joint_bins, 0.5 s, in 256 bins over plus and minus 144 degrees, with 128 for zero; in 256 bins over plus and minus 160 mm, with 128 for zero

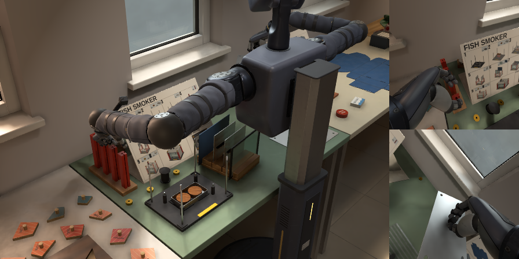R joints 75 90 -70 120 89 -58 6, 457 -364 275, 1 0 -100, 91 42 0, 7, tips 15 35 124, 23 58 126, 6 57 125, -10 43 56, -22 42 51. L joints 75 113 -91 111 123 -45 -7, 349 462 209, -9 -48 -87, -99 -2 11, 39, tips 15 -20 124, 24 -73 125, 6 -74 125, -10 -40 66, -22 -39 59. Torso joints 762. Base. Camera -812 1096 1062, 65 -55 -53, -65 -76 -1

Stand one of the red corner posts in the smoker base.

134 130 132 131 126 119 141 0 128 128 128 128 128 128 128 128 128 128 128 128 128 128 128 128 129 126 128 130 130 127 106 128 128 128 128 128 128 128 128 128 128 127 128 128 128 128 126 128 128 128
